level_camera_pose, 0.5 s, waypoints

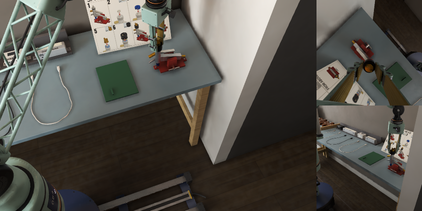R -20 1034 1019, 0 100 0, -51 0 -86, 45. Base. Camera 1210, -1 84 54, 100 1 0
R495759505500600500449500414045 B500500500

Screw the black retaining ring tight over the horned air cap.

R495758505500600500402500478037
